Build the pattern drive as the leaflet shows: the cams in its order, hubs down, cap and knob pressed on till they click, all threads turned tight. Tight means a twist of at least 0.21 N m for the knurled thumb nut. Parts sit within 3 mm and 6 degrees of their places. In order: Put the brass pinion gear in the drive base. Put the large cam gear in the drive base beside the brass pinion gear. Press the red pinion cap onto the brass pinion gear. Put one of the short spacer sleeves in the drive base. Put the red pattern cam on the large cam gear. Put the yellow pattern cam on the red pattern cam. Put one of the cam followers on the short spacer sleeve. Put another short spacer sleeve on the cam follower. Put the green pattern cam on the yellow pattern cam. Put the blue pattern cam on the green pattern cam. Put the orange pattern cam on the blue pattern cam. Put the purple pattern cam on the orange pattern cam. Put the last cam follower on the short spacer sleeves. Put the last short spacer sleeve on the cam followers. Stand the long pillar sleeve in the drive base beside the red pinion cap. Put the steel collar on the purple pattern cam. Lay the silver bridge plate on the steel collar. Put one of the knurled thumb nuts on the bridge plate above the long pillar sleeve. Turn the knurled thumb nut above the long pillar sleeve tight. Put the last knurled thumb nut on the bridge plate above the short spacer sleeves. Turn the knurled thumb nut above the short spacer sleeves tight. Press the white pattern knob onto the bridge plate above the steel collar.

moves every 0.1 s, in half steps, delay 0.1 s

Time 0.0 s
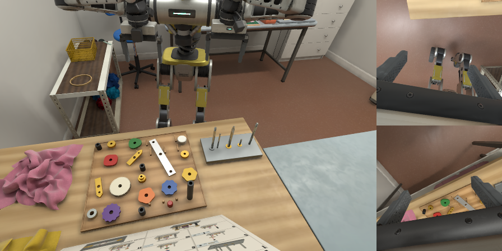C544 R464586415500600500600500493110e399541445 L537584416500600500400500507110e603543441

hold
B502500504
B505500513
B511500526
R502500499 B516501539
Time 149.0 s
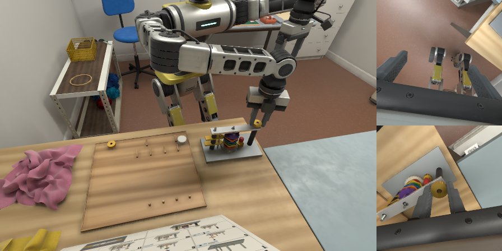C544 R564614364500600500593500462027e492552362 L595584421500600500416500446110e633544481

R500502500500618500500
R500502500500618500500
R500502500500618500500e502486503
R500502500500618500500
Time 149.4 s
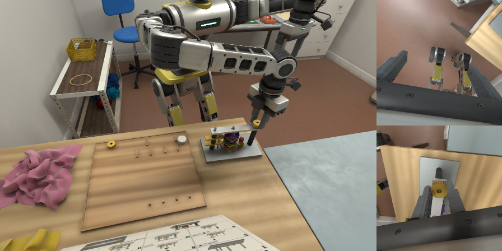C544 R564615364500600500529500404027e492550363 L595584421500600500416500446110e633544481

R500502500500620500500
R500502500500620500500
R500502500500618500500
R500502500500618500500
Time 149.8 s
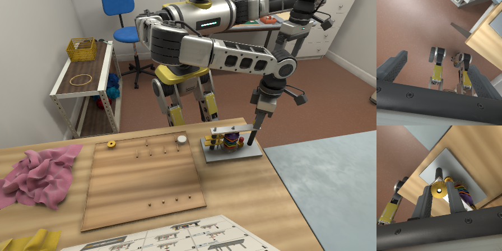C544 R564615364500600500444500417027e492548363 L595584421500600500416500446110e633544481

R500502500500618500500e501484504
R500502500500618500500
R500502500500620500500
R500502500500620500500
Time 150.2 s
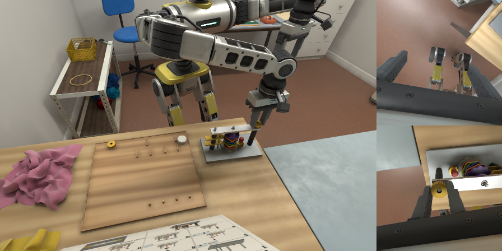C544 R564615364500600500400500492027e493545364 L595584421500600500416500446110e633544481

R500502500500618500500
R500502500500618500500
R500502500500616500500e506480508
R500502500500604500511
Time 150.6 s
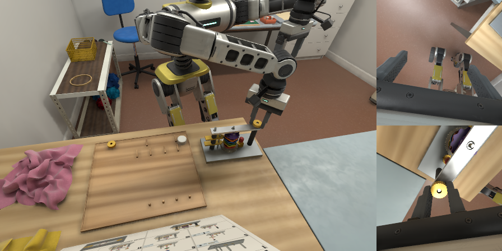C544 R563615364500600500431500573027e494542365 L595584421500600500416500446110e633544481

R500502500500564500500
R500502500500524500500
hold
R500498500500490500500
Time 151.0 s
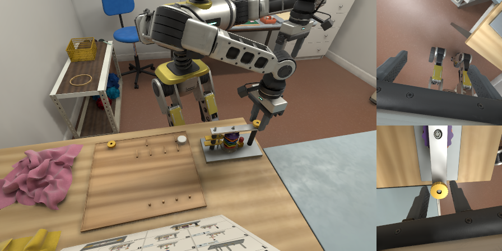C544 R563615364500600500465500594038e494540366 L595584421500600500416500446110e633544481

R500498500500448500500
R500500500500406500500
R500500500500386500500
R500500500500382500500
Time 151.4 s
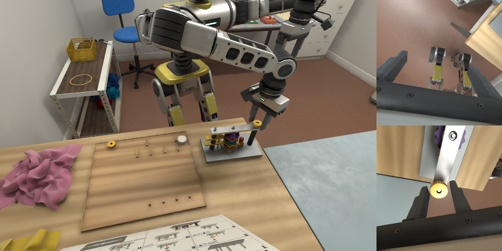C544 R563615364500600500433500575038e494542365 L595584421500600500416500446110e633544481

R500500500500382500500
R500500500500382500500
R500500500500382500500
R500500500500382500500e498510497
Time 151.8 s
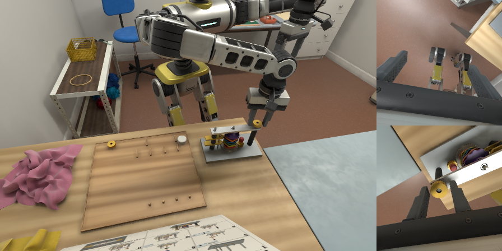C544 R563615364500600500400500495038e493546364 L595584421500600500416500446110e633544481

R500500500500382500500
R500500500500382500500
R500502500500382500500
R500500500500380500500
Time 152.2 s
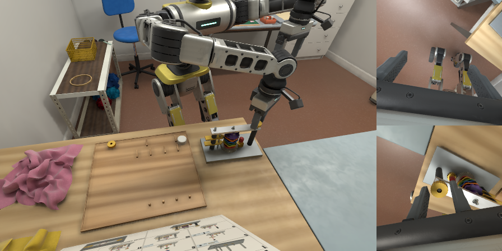C544 R563615364499600500441500419038e492548363 L595584421500600500416500446110e633544481

R500500500502380499500e499506498
R500500500502382499500
R502500499500382500500
R500500500500382500500
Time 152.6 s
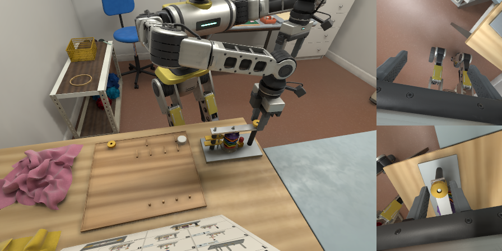C544 R563615364500600500526500403038e492550363 L595584421500600500416500445110e633544481

R500500500500382500500
R500500500500382500500
R500502500500382500500
R500500500500382500500e497500500
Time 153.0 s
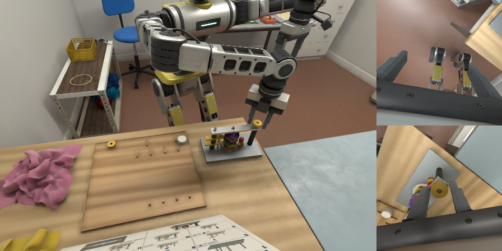C544 R564615364500600500595500470038e492554362 L595584421500600500416500446110e633544481

R500500500500382500500
R500500500500382500500
R500500500500380500500
R500500500500382500500
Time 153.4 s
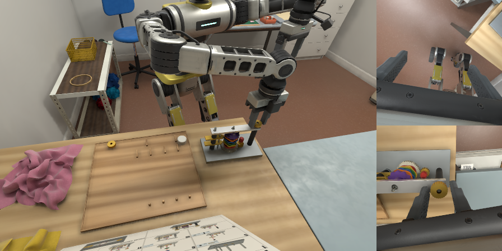C544 R564615364500600500583500556038e491555362 L595584421500600500416500446110e633544481

R500500500500388500500
R500500500500400500462
R500500500500438500500
R500500500500478500500
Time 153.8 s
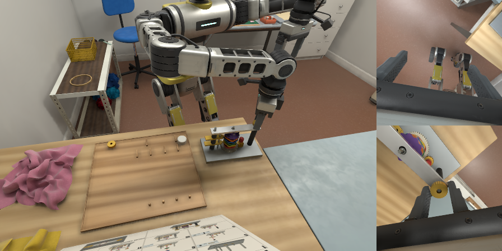C544 R564615364500600500526500597027e491556362 L595584421500600500416500446110e633544481

hold
hold
hold
R500500500500546500500
R500500500500594500500e501488502
